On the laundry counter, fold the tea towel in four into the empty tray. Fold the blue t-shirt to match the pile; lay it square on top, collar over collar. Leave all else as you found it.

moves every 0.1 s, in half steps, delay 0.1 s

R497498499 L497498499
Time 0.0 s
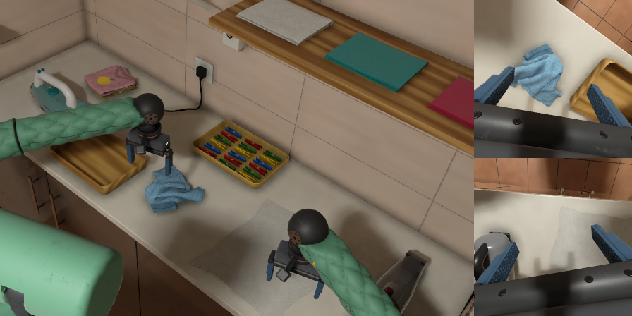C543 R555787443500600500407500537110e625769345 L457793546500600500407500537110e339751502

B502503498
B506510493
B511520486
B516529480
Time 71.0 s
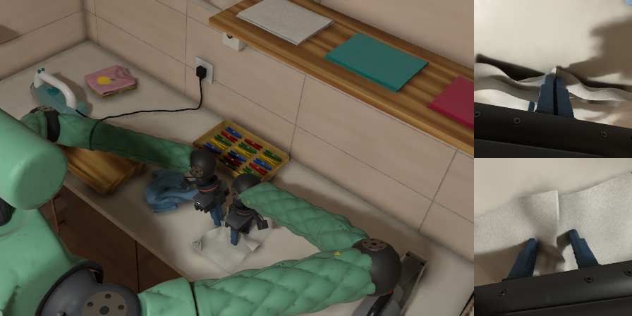C543 R528836519500600500437500422048e585731417 L512834530530593476563500578002e373781573

hold
R498506496499500503503
hold
R497506495498500501500
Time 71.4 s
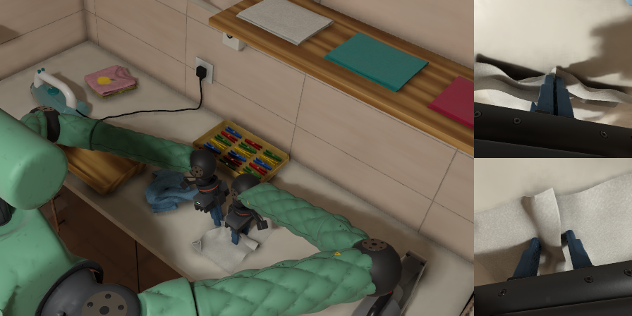C543 R528836518500600501437501422041e585731417 L512834530530593476563500578002e373781573

hold
hold
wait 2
R496504497498500501490
R496504497498500501490
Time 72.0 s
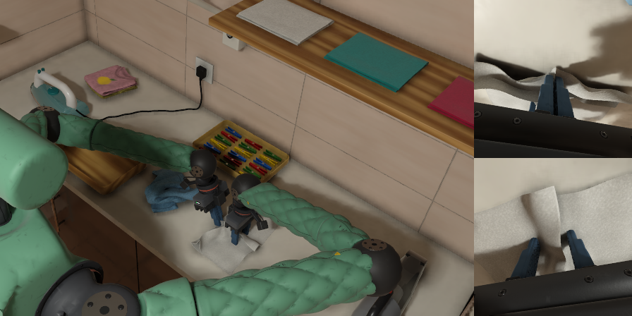C543 R528836518500600500437500422041e585731417 L512834530530593476563500578002e373781573

R498504496500500500490
hold
R498504496500500500490
R498504496500500500490
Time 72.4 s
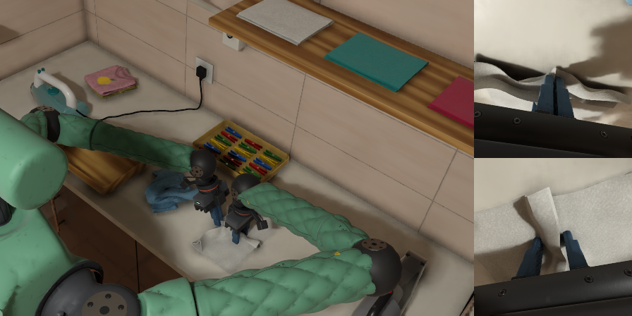C543 R528836518500600500437500422028e585731417 L512834530530593476563500578002e373781573

R498504496498500501497
R498504496498500501504
hold
hold
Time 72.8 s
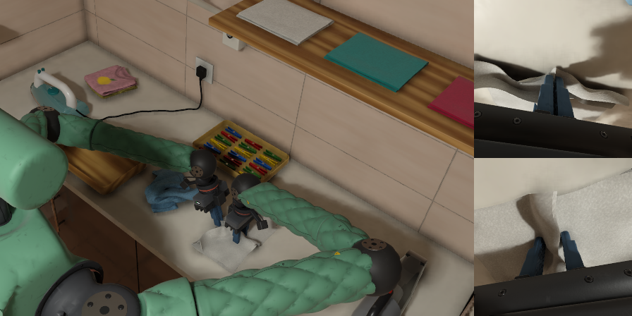C543 R528836518500600500437500422026e585731417 L512834530530593476563500578002e373781573

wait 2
R498504496500500500490
R498504496500500500490
R498504496500500500490
R499504498500500500495
hold
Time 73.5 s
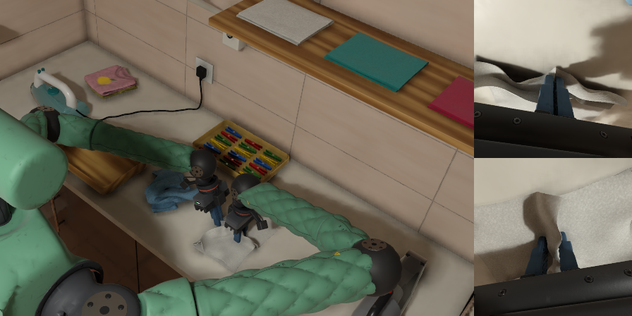C543 R528836518500600500437500422016e585731417 L512834530530593476563500578002e373781573

hold
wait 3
R498504496500500500494
R498504496500500500494
R498504496500500500494
